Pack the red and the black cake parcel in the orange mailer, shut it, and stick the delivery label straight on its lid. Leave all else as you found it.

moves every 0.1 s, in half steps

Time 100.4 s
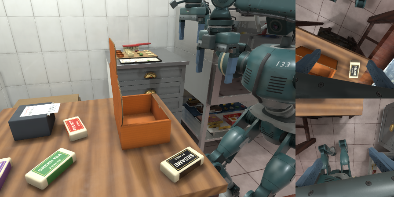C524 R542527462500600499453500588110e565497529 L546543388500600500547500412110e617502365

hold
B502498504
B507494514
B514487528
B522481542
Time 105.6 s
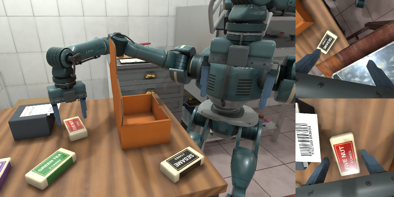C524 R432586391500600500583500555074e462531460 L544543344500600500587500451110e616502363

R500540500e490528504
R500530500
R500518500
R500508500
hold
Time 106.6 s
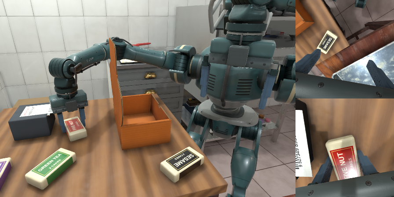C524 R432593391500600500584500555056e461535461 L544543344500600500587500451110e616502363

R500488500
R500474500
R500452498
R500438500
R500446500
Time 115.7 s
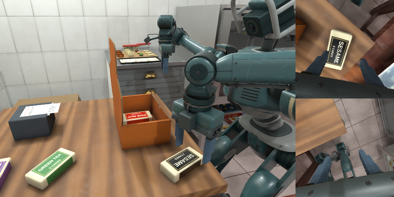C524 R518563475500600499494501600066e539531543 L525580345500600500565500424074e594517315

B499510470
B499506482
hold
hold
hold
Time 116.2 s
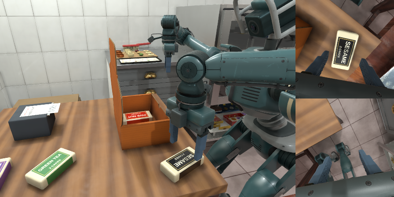C524 R521563478500600499499501600066e548531545 L522580347500600500561500421074e589517314

hold
hold
L498508500
L498520500
L498534500
L496542500500498500500
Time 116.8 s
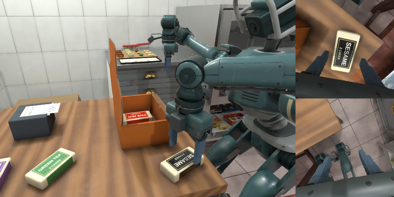C524 R521563478500600499499501600066e547531545 L522584347500600500561500421074e588518314

L496544500
L498540500
L500530500e492522492
L500520500e494522492
L500510500e498514494
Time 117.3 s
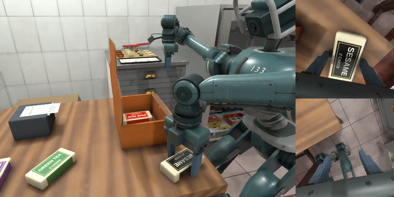C524 R521563478500600499499501600066e547531545 L521593347500600500562500422074e585524312

hold
hold
L500500500500500500479
hold
hold
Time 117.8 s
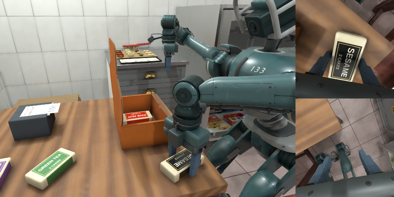C524 R521563478500600499499501600066e547531545 L521594347500600500562500422061e585524312

hold
L500498500
L500488500
L500472500
L500452500
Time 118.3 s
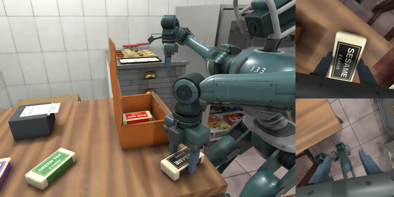C524 R521563478500600499499501600066e547531545 L521591347500600500562500422056e586523312

L500440500
L500446502
L500464502
L500482500
hold
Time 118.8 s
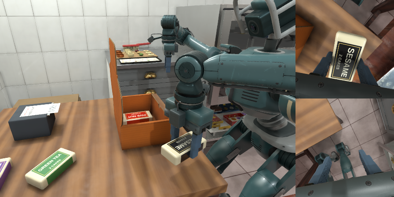C524 R521563478500600499499501600066e547531545 L521580347500600500562500422056e587520313

hold
hold
L490486512502506498500
L476468528502512498500e474482526
L458446552502520498500e454474546
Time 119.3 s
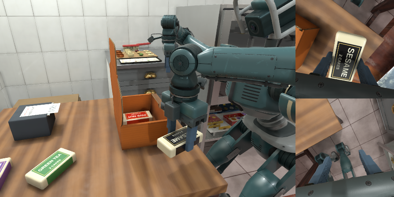C524 R521563478500600500499500600066e547531545 L518575351501600501557500418056e585519315

L443434572504528498500e438474564
L431444591502532498500e425480581
L427462601500530500500e421488593
L427486607498528502500e423500597
L431504601498524504500e431510595
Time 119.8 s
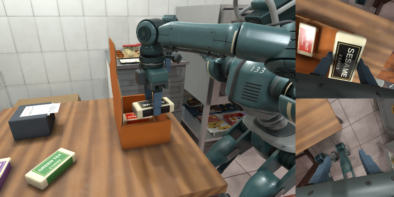C524 R521563478500600500499500600066e547531545 L499565376502600501533500406056e565515337

L447514578498516504500
L464514552498510504500
L482508524
L494504506
hold
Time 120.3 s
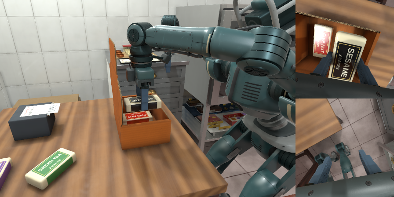C524 R521563478500600500499500600066e547531545 L492567386500600500527500404056e557517349

hold
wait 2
L500510500
L498524502
L496546504
L494566504
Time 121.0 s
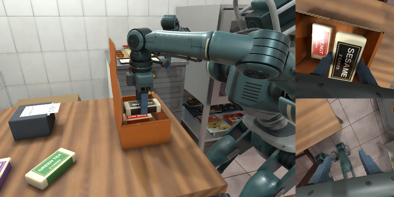C524 R521563478500600499499501600066e547531545 L492573386500600500527500404056e556519348

L496578504
L500580502e490528492
L502570500e494522492
L500554500
L500532500
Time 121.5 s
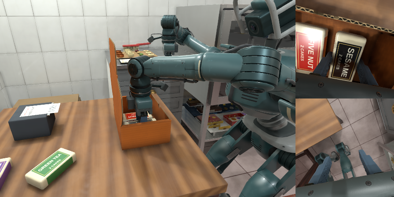C524 R521563478500600499499501600066e547531545 L491592386500600500527500404056e554527347

L500518500500500500510
hold
hold
hold
hold
hold
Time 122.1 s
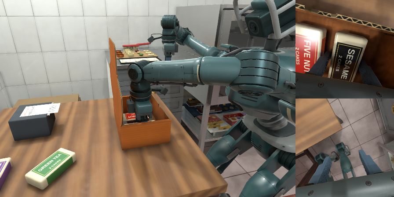C524 R521563478500600499499501600066e547531545 L491594386500600500527500404066e553528346

R490498494498506498479 L500484500
R480494486496512494500 L500462500
R464490476490522488500 L500432500
R448486466486530484500 L504412498502496500500
R434482458484538482500 L518404488508486496500
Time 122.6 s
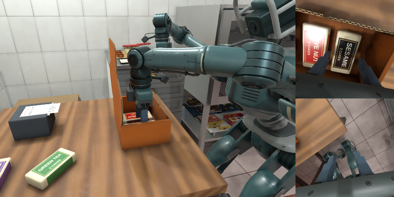C524 R513561473508599492514507599045e543529541 L492581386500600500528500404066e555523347

R424480453482544480500e464478456 L532408472516472494479e538462466
R420478449480548478500e464480454 L546420450526456490500e554470434
R418478449478548478500e464486452 L553432430534444488500e567484410
R416478449478548478500 L547444414538436488500e573500401
R416478449478548480500 L533454404538432488500e571512411
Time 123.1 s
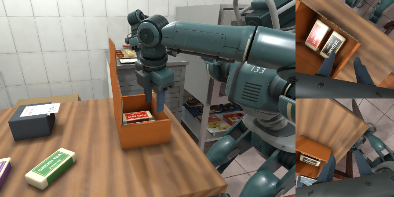C524 R492555460520593468556516581045e533524528 L503561372502597526565518427045e570517329

R416478447476548480500 L511460402536430486500e557518432
R416476445476548480500 L489464402536430486500e542522450
R414476443474546480500 L467468414538432486500e518522470
R418476443474544482500 L449470426538434486500e496522488
R426480447476538484500 L432470449538438486500e474520506
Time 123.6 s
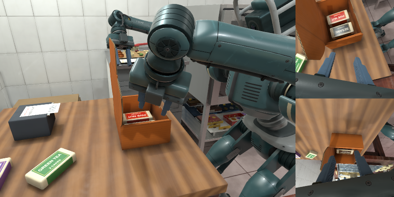C524 R469549445517578440587516546045e524525513 L499551348487582555597523489045e579522317

R438480454478532488500 L422472471538444488500e462520518
R454486466484524492500 L432478489530458492500e464516522
R470492478490516496500 L452484498520472496500e474510516
R486496490 L476490502510486498500e488504508
R496498496498502500500 L492498502504496500500e496500502
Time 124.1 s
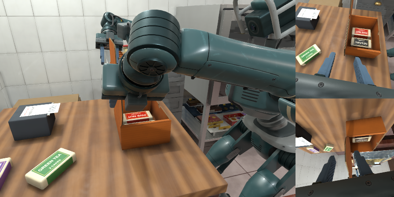C524 R458546437510569428595514527045e520527505 L485546344472569566595513527045e572526321

hold
L500500500
R500500500500500500485 L500500500500500500485
R502506494502500496500 L498506506502500496500
R504514484502500490500 L494516514502500490500
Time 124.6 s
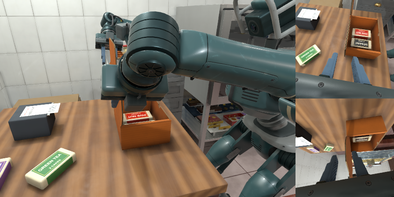C524 R459546436511569428596513527030e520527504 L484546344472569567596512527030e571526321

R506524472504500484500 L490528522504500484500
R508532464506500482500 L488536530504500482500
R510536460504500488500 L488538534504500488500
R510536464502500494500 L490536534502500494500
R508526474 L492526528
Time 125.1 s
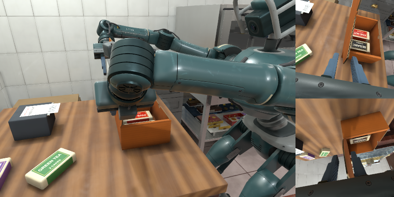C524 R461554427519570431596501527030e517531498 L481555352480569569596501527030e565530325

R506518482500500498470 L496516518500500498470
R502508492 L498508508
hold
hold
R500500500
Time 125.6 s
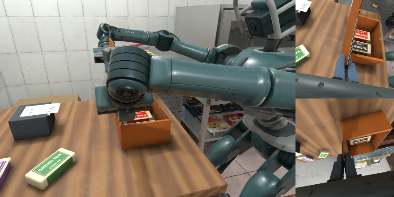C524 R461557425519569431596500527003e517532497 L481557354481570569596500527003e565530326

hold
L500500500500498500500
R504500500500508500500 L504500502500492500500
R508500500500520500500 L508500504500480500500
R516502500500536502500 L514500508500464500500
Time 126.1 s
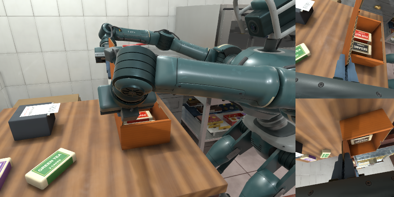C524 R462557425515569429598500520002e518531502 L481557354476570568594500534002e569529322

R522502500500548500500 L518500512500452500500
R528502498500556500500 L522500516500444500500e582458461
R528502494502560500500e550450556 L522500518500440498500e576446479
R528502492502562500500e552434532 L522502522500438498500e564444496
R526502490502562500500e548430510 L518502522498438498500e546446510
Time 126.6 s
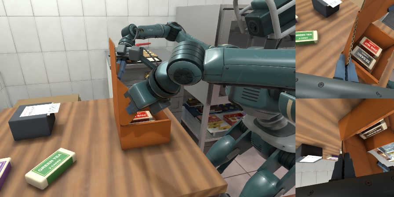C524 R468557425477569431595500469002e530520520 L487557358445569547565500576002e589518313

R524502486502562500500e544426484 L514502526498440498500e530434532
R520502484502560500500e548408456 L510504526500442498500e518408566
R518502484502552500500e553402432 L508506524500448498500e511398594
R516500484500546502500e557406416 L508506522498454498500e503416596
R514500486500544504500e553424412 L508508520498456500500e495446578
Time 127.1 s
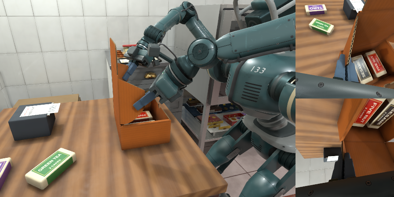C524 R474557421446568451567500426002e544497508 L490557364428568513518500598002e595495331

R514502484498542506500e541446420 L506510520498458504500e488464564
R514502484498542508500e529466428 L506512520500458506500e482474560
R514504484496544510500e514482438 L506516520500456508500e474486552
R516510484492544518500e492498448 L508520520498456516500e462500534
R518516486488540526500e472512456 L510526520496458524500e448516516
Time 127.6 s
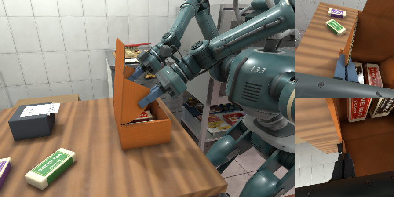C524 R479559417424560474532500405002e551488489 L492558370421559482478500598002e591489346

R520524492486530536500e456526460 L514534516494468534500e436532504
R520528496486518544500e444540462 L516540510492480542500e426546497
R518532502488506548500e432554465 L516542504488494546500e420560489
R514532504490496548500e430562469 L514540502484502542500e422570485
R510526504496492536500e442558480 L510532500486504530500e438564484
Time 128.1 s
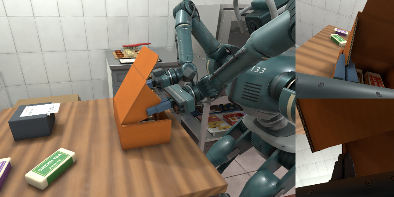C524 R484566417404521480520495402002e535500480 L496566373407520468467496594002e573502344

R508516502500494524500e458544492 L506522500492504518500
Re480524498 L504514500496502506500
R500502498502498502500 L502508500498500500500
L500506500
hold
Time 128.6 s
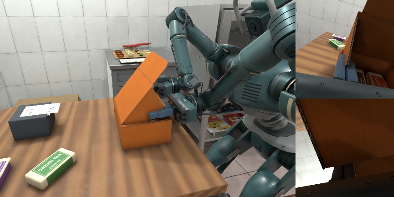C524 R485569418403510477523496403002e529506479 L497568373405509469469496595002e568507344

R498500498502500500520
hold
hold
hold
hold
hold
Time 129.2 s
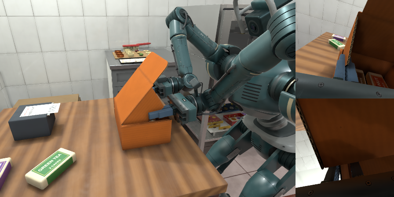C524 R485569418403510477523497403022e529506479 L497568373405509469469497595002e568507344

R502500500
R512498502
R526498506502500498500
R544496510504500488500
R556492514506500476500e528468532
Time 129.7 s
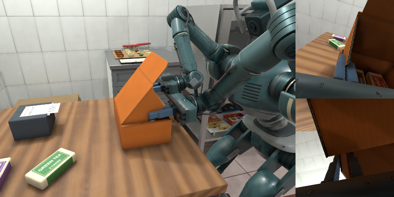C524 R493568419404516477523497403022e531504480 L497568373405509469469496595002e568507344

R560484518514496462500e546454566
R560474516522490450500e559452598
R550456512528480446500e567462620
R538440508532472450540
R522430502534466460500e541502592
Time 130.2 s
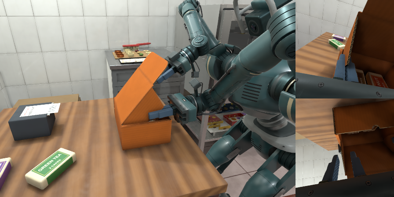C524 R506556423424559472539508408032e546494505 L497568373405509469469496595002e568507344

R510426498536462468500e514516562
R500424496538458472500
R492420492542452476500
R482416488544448480500
R470418480544444484500
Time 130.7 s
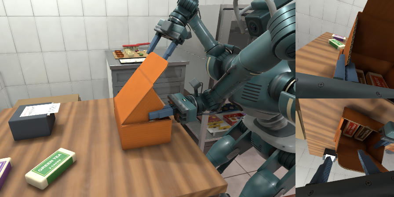C524 R504534420452583473575524439062e545497510 L498568373405509469469497595002e568507344

R458426470544440486500
R450444460542438486500
R448466454540438486500
R450496446538438486500
R456520442536440486500
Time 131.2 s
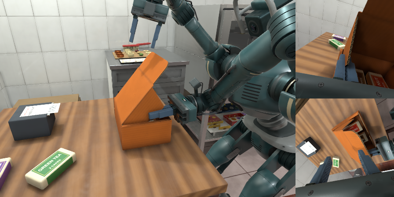C524 R491524409477596485597523499062e535499483 L498568373405509469469497595002e568507344

R472542450532450486500
R490554462526462486500
R508556482516476486500
R522552498510488486500
R526552506506496486500
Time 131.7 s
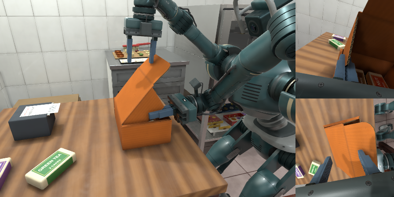C524 R492537403493600498596507527062e531508465 L498569373405509469469497595002e568507344

R524556506504500486500e486510520
R514562504502502490500e484512520
R504562500502502496500
R490556498500500502500
R482552494498500508496
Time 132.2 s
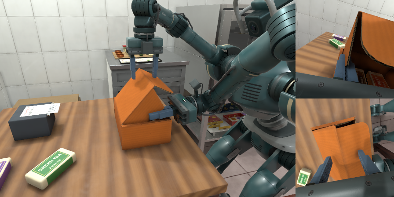C524 R494551403499600500596501528062e527511469 L498569373405509469469497595002e567507344

R480540494498500510500
R482526496498500510500
R486514498
R492508500498502504500
hold
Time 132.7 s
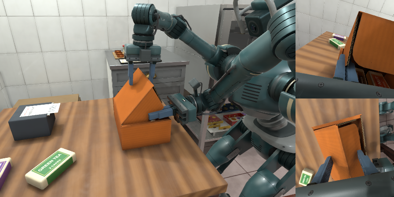C524 R492555402494600498596506528058e526513471 L497569373405510469469497595002e568507344

hold
hold
hold
L500502500500500500520
hold
hold
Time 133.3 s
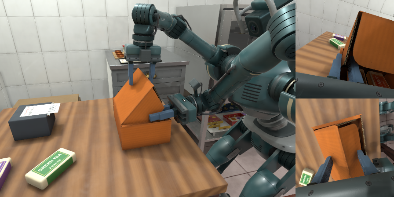C524 R492555402494600498596506527058e526513471 L498569373405510469469497595021e568507344

hold
L504500502
L516498504
L532496510502500494500
L550494516506500484500
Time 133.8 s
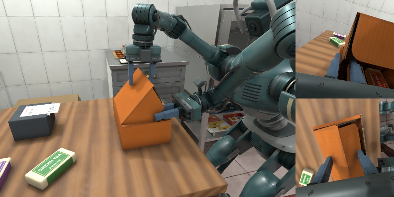C524 R492555402494600498596506527058e526513471 L502569375406514469469497595022e569506344

L560492512508500468500e554462478
L564490498512500450500e590452453
R498504500500500504500 L558486476516500436500e619462427
R502510500498500510500 L544484450515502430500
R504518502496500518500 L525480432515506430500e607520411
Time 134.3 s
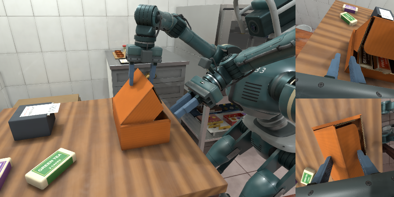C524 R492556402489599497596511527058e526512473 L517565368425561475469502595022e593498329

R508526502492500526500 L507480426516510434500e559556412
R512532504490500534500 L497482422514512438478e515570428
R514540506490500540500 L487484414512516436500e488554458
R514544506488500542500 L477480410514520434500
R514542506490498534500 L475480426514520446500
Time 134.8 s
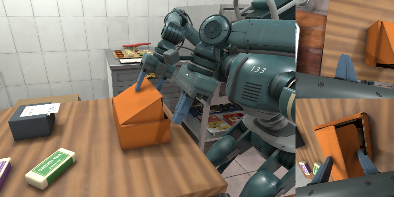C524 R496565403457589488586545525059e528507484 L514559346471595493484502599000e597511314

R512536506494498522500 L480484448510516464500
R510524504500500500500 L488490472506510480500
R510510504508502474516
R514504504512500458500
R516506504514500452516 L500500500
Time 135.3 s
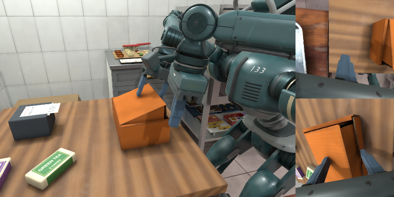C524 R499569405470595491591532526077e527509484 L512558341483599499490500600000e591513316

R520514504514500454500
R520526504514500456500
R516530504510500464500
R510528502506500476500
R506522502
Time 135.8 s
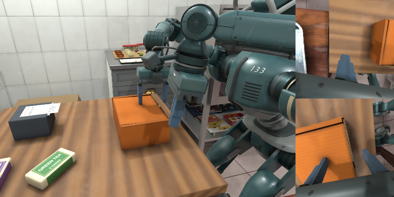C524 R502574406498600499596502527080e522516479 L512557341483598498490500600000e591512316

R504518500
hold
R504518500502498494500
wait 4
L496502498
hold
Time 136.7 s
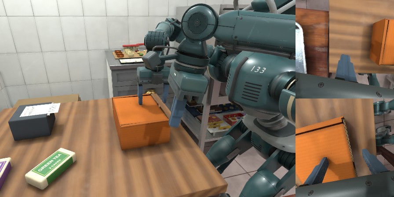C524 R502575406497600499596504527080e522516479 L512558341483598498490500599000e591512316

hold
hold
R504506500e502498492
R500492500
R484472498500500500500
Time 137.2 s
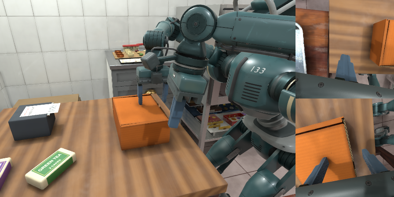C524 R502573405498600499596502528080e523516479 L512558340483599498490500599000e591513316

R460454496496500510465
R426454495492498522500
R394464493490498532500
R372476491486500540500
R364486489484500548500
